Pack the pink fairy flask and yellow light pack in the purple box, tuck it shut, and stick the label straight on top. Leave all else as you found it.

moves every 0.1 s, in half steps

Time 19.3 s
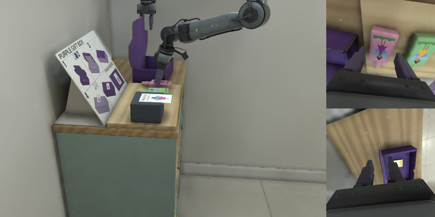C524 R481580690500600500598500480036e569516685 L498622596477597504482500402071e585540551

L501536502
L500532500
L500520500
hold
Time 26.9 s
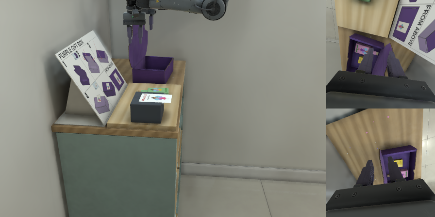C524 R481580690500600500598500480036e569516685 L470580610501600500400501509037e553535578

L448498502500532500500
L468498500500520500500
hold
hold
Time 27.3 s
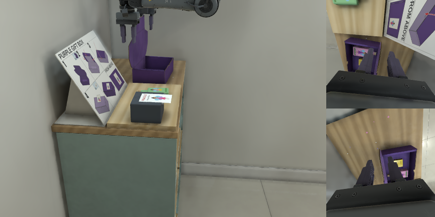C524 R481580690500600500598500480036e569516685 L464580610501600500402501521037e546532579

hold
R500524503500500500490 L500526500500500503490
R501550504500500500484 L500550500500500500483
R504556502 L502556499500500500500
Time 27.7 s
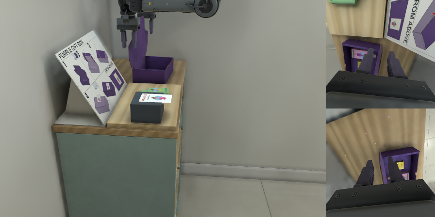C524 R481587690500600500598500480036e568515686 L464587610501600500402501521037e545533577

R500546500 L498544501
R500526500 L500526500
R500508500 L500508500
hold
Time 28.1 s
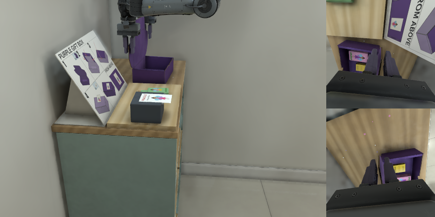C524 R481592690500600500598500480020e567514687 L464592610500600500402500521020e544533574

R500500500500500500480 L500500500500500500481
L500500500
hold
hold
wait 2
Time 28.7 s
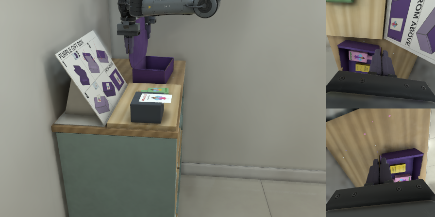C524 R481592690500600500598500480006e567514687 L464592610500600500402500521006e545533574

R506500498500516500500 L507500500500484500500
R514500495500532500500 L515500497500468500500
R517500493500538500500 L519500499500464500500
R517500493499538498500 L517500500500462500500
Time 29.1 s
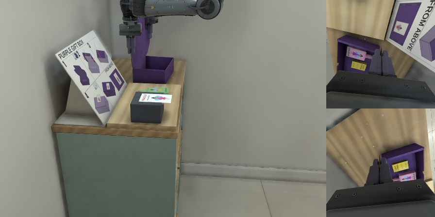C524 R484592690500600500592500461006e571518685 L467592609500600500400500502006e548534574

R514500492499538498500 L517500503500462500500
R513500491500538500500 L517500503500462500500
R512500489500538500500 L518500505502462499500
R514500488500536500500 L516500506502464499500
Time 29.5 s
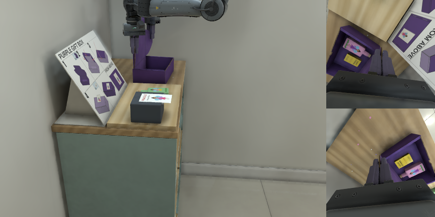C524 R487592688500600500577500436006e575522682 L471592610500600500404500472006e552536573

R512500486500538500500 L515500507500464500500
R510500486500538500500 L516500509500462500500
R509500484500536500500 L516500509500462500500
R509500484500536500500 L514500510500464500500
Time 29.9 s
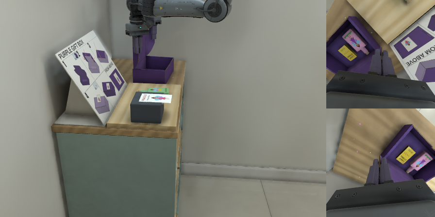C524 R489592685500600500555500417006e579525680 L474592611500600500416500446006e555537573

R507500483500536500500 L512500511500464500500
R506500484500536500500 L512500511500464500500
R505500482499536498500 L512500514502464499500
R505500482500538500500 L512500514502464499500
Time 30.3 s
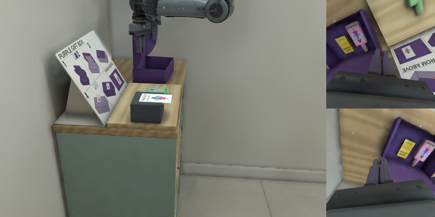C524 R491592682500600500529500404006e581526677 L477592614500600500435500424006e557538573

R506502481501536504500 L512502514502464503500
R509504481500534507500 L515504514503464508500
R509506481500534510500 L516504513504466509500
R509506481499534513500 L516506513505466511510
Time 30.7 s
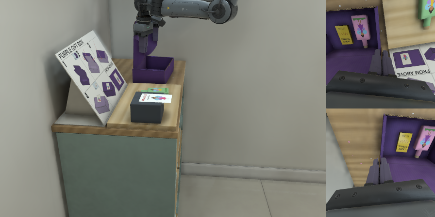C524 R493593678495600501501501400006e586529674 L480593617495600501458499409006e561539570

R511508480501532516500 L516508513508468514507
R512510482501530519500 L517510510507470517500
R515514482500524524500 L520514508509476523500
R517518486502516528500 L521518505509482528500
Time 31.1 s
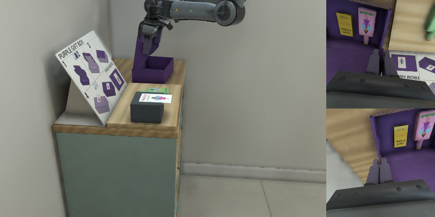C524 R495595674480598504478500402006e596534672 L483595619480598504480500402014e567540563

R518518490503508525500 L519518503509490530500
R511512495504502519500 L512514506510498535500
R508512497503500515500 L509514506508502536500
R508512497503500515500 L511514505505502535500e484488438
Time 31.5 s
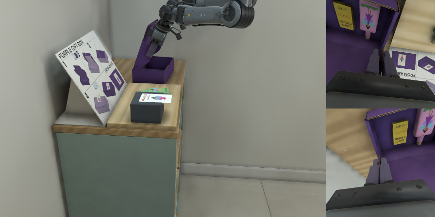C524 R498598673465593507474498403006e607538672 L487598620456589509484502401014e570539549

R508512497503500515500 L508516501505502535500e482488449
R508512497503500515500e531506488 L506516498505504535500
R509512499503500515500 L506516498505504535500
R508512497503498515500 L506516498506502537500
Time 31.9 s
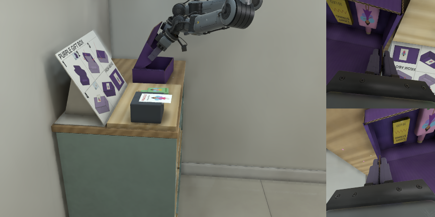C524 R500600673454588510474497403006e614539670 L488601620434574513482501402014e568537541

R508512497503498515500 L506516498506502537500
R508512497503500515500 L504514499505502535500
R506514498503500515500 L502514499505502535500
R506514498503500515500 L502514499505502535500
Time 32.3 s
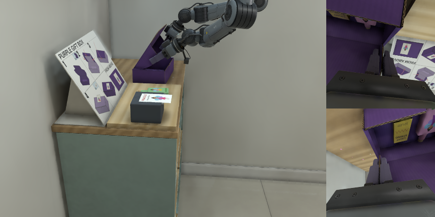C524 R501603672444582512475497403006e620540670 L489605619416552517480501402014e571538543

R506514498503500515500 L503516498505502535500
R506514498502500513500 L502516496508500536500
R506514498502500513500 L498516494508500536500
R506514498502500513500 L498514494506502533500
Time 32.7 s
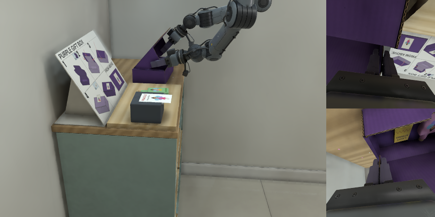C524 R502606672435574514475496403006e625540670 L489608618406526520480500402014e573540553

R504508499503498508500 L501508494502502520500
hold
hold
L498500501500500500487
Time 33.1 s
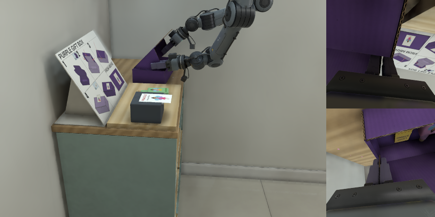C524 R503607672432572514476497403006e626541670 L489609618404517521479499402013e574540559

hold
L500500500
hold
hold
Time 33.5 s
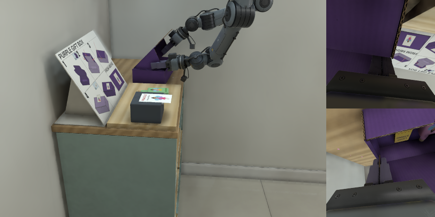C524 R503607672432572514476497403006e626541670 L489609618404517521478499402006e574541559

hold
hold
hold
R499502498498500501511
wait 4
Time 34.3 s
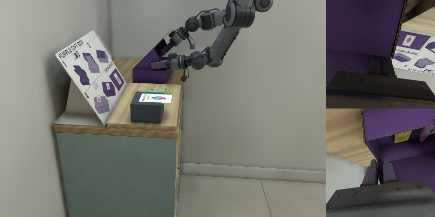C524 R503607672432572514476496403017e626541670 L489609618404517521478499402006e574541559

hold
R518480497503494498500
R546450490513482494500
R568430482516474491500
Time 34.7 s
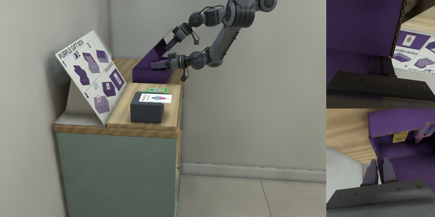C524 R510600670433573512485503401017e632541672 L489609618404517521478499402006e574540558

R571424472513472491500
R561424462509472491500
R547422448501474492500
R523426445501474492508
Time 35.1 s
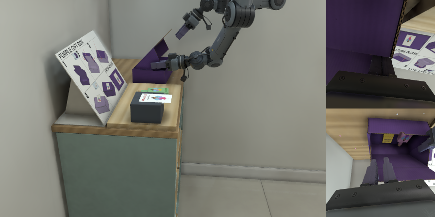C524 R522582661436577502506507400017e645539678 L489609618404517521478499402006e574541559

R492436450509470491500
R464444459514466492514
R452450466517466493500
R451462471520468493519
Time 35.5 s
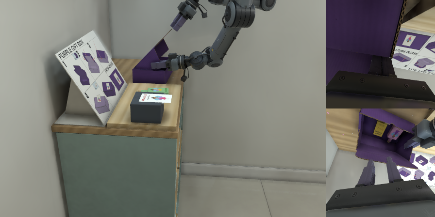C524 R514571652441580496531518407036e634540681 L489609618404517521478499402006e574541559

R456474475520470493500
R464482476520470493503
R470490477521470492500
R473496480521470492500
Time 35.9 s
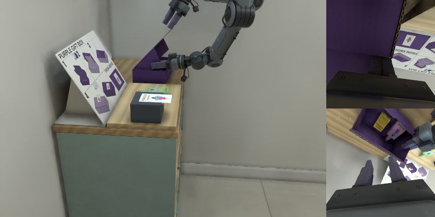C524 R506567647446584496553530421039e619540684 L489609618404517521478499402006e574541559

R475500481521470492500
R479502480521470492504
R480504482521472492500
R483506483521472492500
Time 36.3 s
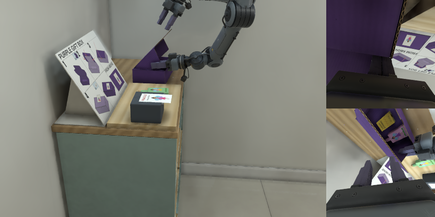C524 R502568642452587499571539441043e608538684 L489609618404517521478499402006e574541559

R483508483523470491500
R482508485523472491504
R481508484521472492500
R481508484521472492500
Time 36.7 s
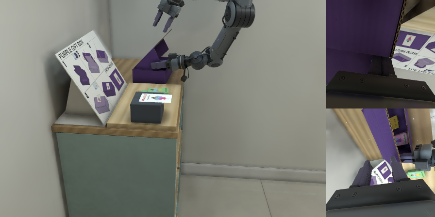C524 R498570639457590505584542466047e599535683 L489609618404517521478499402006e574541559

R483508483521470492500
R495514486517478493500
R518528490507490495500
R529538492500498497503
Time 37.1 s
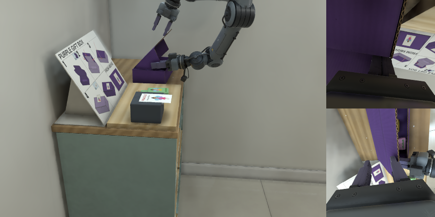C524 R498574636460591508589541481047e594533683 L489609618404517521478499402006e574541559

R530548494499500496500
R518556497498500494500
R506562498498500494500
R492556503499500496500
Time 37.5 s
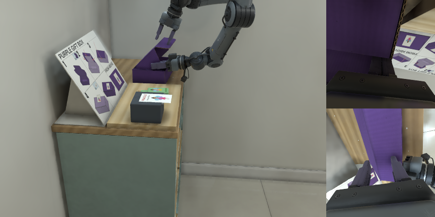C524 R501586635464593508591537481050e597534682 L489609618404517521478499402006e574541559

R483548504499500496500
R477538506499502496500
R473528507498502497500
R476522507498500497484
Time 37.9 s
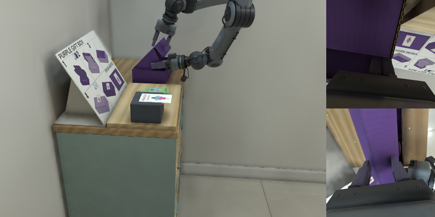C524 R497593636467594507592533481051e593533678 L489609618404518521478499402006e574540559

R482518505
R488514504499502498500
hold
hold
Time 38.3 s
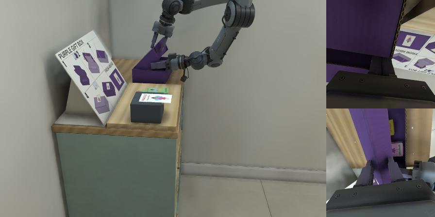C524 R494594636468595506592533480037e591532676 L489609618404517521479499402006e574540559

R501508502500500500500
hold
hold
L503498500500500500513
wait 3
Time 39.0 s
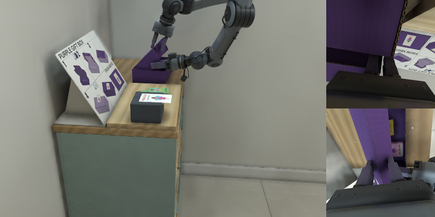C524 R495594636468594506592533481037e591532676 L489609618404517521478499402019e574540559

hold
hold
L523496494496500501500
L563490485491502501500
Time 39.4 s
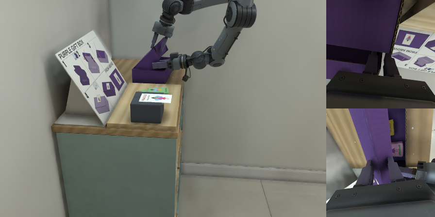C524 R495594636468594506592533481036e591532676 L493608617404517521478497402019e575540558

L587486471487504502500e535496449
L583486459481504504500e533492443
R503510500502502506497 L560490446475506506500e531490439
R510520500504502519500 L535498432470508506500e526486436
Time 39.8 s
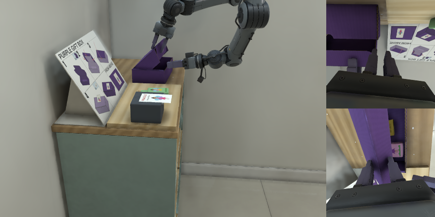C524 R495596636464593508591537481036e592533677 L509606607404519522474480405019e583539545

R516530499505500528500 L519500419466508507500e517482434
R518534497506500530500 L513500418466508507500
R516536499506500530500 L512500419466508507503
R513536498506500530500 L512500419466508507500e506476442
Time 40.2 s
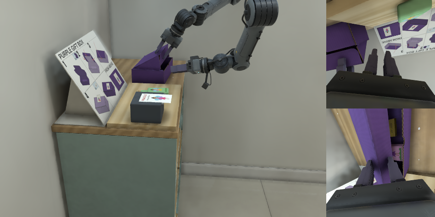C524 R499603636444582511580558483036e593532688 L513606589405521523470455416019e585534530

R513536498506500530500 L514502419466510507500e511474446
R512536499507500531500 L513502418466510507500
R507526500504500519504 L512500426470506506500
R506510501499500498500 L510500444479504505500e514482471
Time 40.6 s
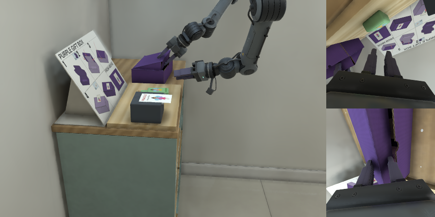C524 R501609635431571514569571485036e592531688 L516606572405522524468435432022e586528519

R503502500497500485510 L507500461483504504500e517484479
R503500500496500481500 L507502461482504503500
R503498500496500481505 L505500458482504503500
R504500499496500481500 L506500459483504504500
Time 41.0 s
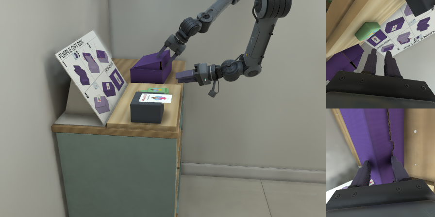C524 R502608635441580512578560484052e593532688 L517606563406523524467425442022e588525514

R506500498495500479506 L509502460483504504500
R508500497495500479500 L509502460482504503500
R508500497496500483500 L507500451478506503500
R509502496497500485500 L509500433472508505500e506478474
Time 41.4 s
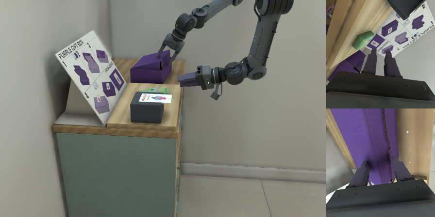C524 R503608635453588510586548482058e595533686 L519606552406524524467416456022e588522509

R510504498496500488500 L514502419467508506503e513476474
L514502415466508507500
L504500414466508507500
L493500410466508507500
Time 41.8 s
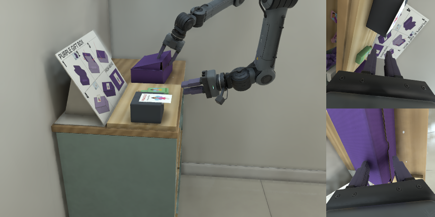C524 R504609635457590508588544481058e596534684 L521606533406526524469406482025e589516503

L482500408467508506500e497484482
L472500407469506505500
L474500428476504504500
L486500466490502502500
